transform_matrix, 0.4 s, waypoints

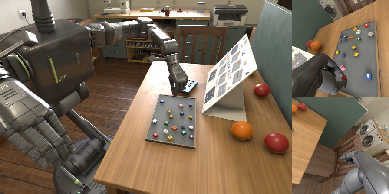R 410 -293 289, 0 0 -100, 100 0 0, 96, tips 15 -12 123, 21 106 124, 4 106 125, -13 107 122, -28 104 102. L 466 282 61, 0 0 -100, -80 60 0, 3, tips 15 -33 125, 16 -57 126, 6 -44 72, -9 -41 64, -21 -39 57. Camera 704 -387 560, -42 68 -60, 87 50 -4
right matrix: 0.000 1.000 -0.002 0.410 1.000 0.000 0.001 -0.293 0.001 -0.002 -1.000 0.289; gripper: 0.096; thumb: 0.015 -0.012 0.123; index: 0.021 0.106 0.124; middle: 0.004 0.106 0.125; ring: -0.013 0.107 0.122; little: -0.028 0.104 0.102
left matrix: -0.603 -0.798 0.001 0.466 -0.798 0.603 -0.002 0.282 0.001 -0.002 -1.000 0.061; gripper: 0.003; thumb: 0.015 -0.033 0.125; index: 0.016 -0.057 0.126; middle: 0.006 -0.044 0.072; ring: -0.009 -0.041 0.064; little: -0.021 -0.039 0.057

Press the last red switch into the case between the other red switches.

right matrix: 0.004 1.000 -0.002 0.410 1.000 -0.004 0.001 -0.294 0.001 -0.002 -1.000 0.289
left matrix: -0.275 -0.961 -0.002 0.489 -0.961 0.275 0.000 0.409 0.001 0.002 -1.000 0.061; gripper: 0.000; thumb: 0.015 -0.035 0.124; index: 0.016 -0.055 0.125
